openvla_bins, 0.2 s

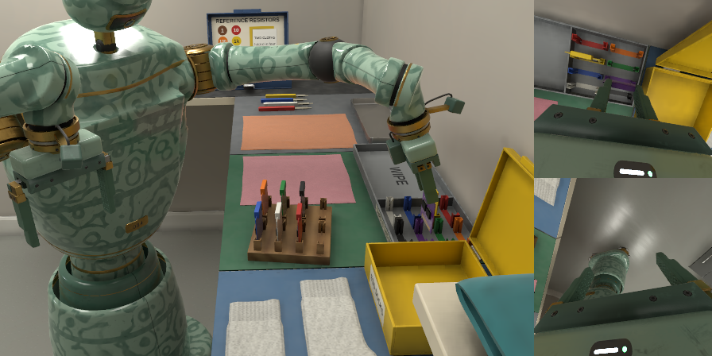R -281 60 791, 2 89 46, -69 35 -64, 110. L 287 20 981, 35 82 45, 2 47 -88, 39. Base. Camera 595, -2 -89 -46

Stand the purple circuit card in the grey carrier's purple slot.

128 128 128 128 128 128 255 128 128 127 128 128 128 72 128 128 128
